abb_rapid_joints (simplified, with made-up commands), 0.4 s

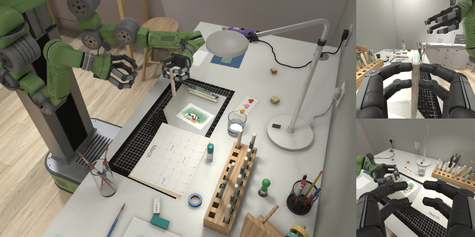R joints 4 -36 90 101 70 -118 115, 495 -98 307, 77 46 -45, 51 -86 1, 27, tips 18 -21 130, 18 21 131, -18 21 131, -18 -21 131. L joints 12 2 89 2 135 -128 48, 553 48 208, 0 -100 -2, -100 0 0, 9, tips 18 13 129, 18 -12 129, -18 -13 129, -18 12 129. Torso joints 518. Base. Camera 987 -783 973, -30 61 -73, 91 41 -4
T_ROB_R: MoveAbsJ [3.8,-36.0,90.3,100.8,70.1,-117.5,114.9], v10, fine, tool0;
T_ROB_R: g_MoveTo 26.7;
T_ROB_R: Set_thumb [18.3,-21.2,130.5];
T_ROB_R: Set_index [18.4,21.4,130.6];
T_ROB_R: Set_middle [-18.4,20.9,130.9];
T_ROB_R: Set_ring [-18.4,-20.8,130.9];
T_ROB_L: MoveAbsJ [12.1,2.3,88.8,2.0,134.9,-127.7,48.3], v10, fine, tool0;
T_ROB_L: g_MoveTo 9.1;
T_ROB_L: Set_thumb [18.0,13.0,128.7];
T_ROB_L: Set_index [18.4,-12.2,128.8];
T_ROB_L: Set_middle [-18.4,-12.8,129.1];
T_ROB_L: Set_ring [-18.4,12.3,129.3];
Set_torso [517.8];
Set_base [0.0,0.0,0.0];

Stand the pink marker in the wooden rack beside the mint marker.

T_ROB_R: MoveAbsJ [3.2,-27.1,90.7,89.6,68.2,-115.0,112.7], v150, fine, tool0;
T_ROB_R: g_MoveTo 26.4;
T_ROB_R: Set_index [18.4,21.7,131.1];
T_ROB_R: Set_middle [-18.4,20.4,130.3];
T_ROB_R: Set_ring [-18.4,-21.5,130.9];
T_ROB_L: MoveAbsJ [12.1,2.2,88.9,2.0,134.9,-127.7,48.4], v10, fine, tool0;
T_ROB_L: g_MoveTo 0.0;
T_ROB_L: Set_thumb [18.2,2.8,122.2];
T_ROB_L: Set_index [18.4,4.7,119.1];
T_ROB_L: Set_middle [-18.4,5.4,117.7];
T_ROB_L: Set_ring [-18.4,-5.5,118.6];
Set_base [-0.1,0.1,0.0];
